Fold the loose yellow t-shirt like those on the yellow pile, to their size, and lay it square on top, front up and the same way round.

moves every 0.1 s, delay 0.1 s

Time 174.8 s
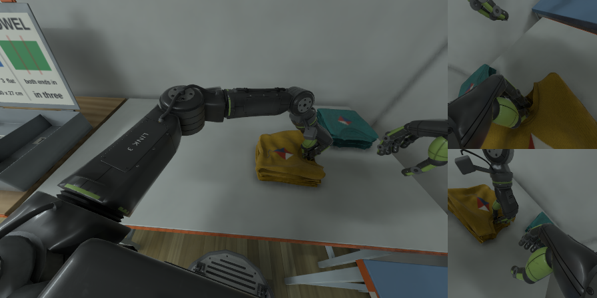C547 R601568304500600500487500599044t515517625i521576625m504577625r488576621l472579609e633548217 L575602335500600500401500512000t515464623i522452625m505454625r488453622l472451610e478547324

hold
hold
Lm500509495
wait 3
L498498499
L498495500e498502500
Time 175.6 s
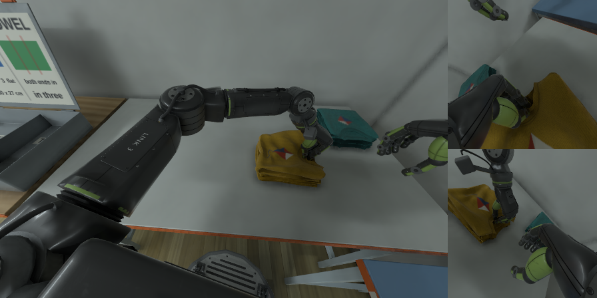C547 R601568304500600500487500599044t515517625i521576625m504577625r488576621l472579609e633548217 L575602334500600500401500512000t515464623i522452625m504454624r488453622l472451610e478547324

L497491500t505467485e499504501
L496487499e498500501
L495484499
L496483500
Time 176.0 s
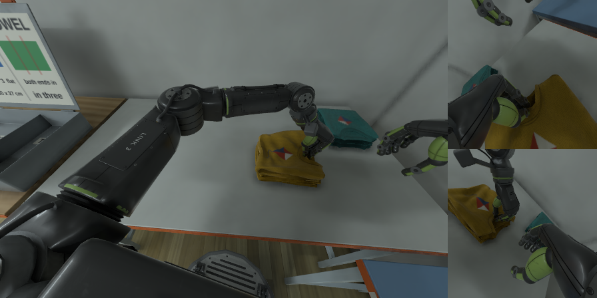C547 R601568304500600500487500599044t515517625i521576625m504577625r488576621l472579609e633548217 L574598334500600500401500512000t515463624i522452625m504454625r488453622l472451610e476548324

L496485500
L496486500
L496488499
L497491499
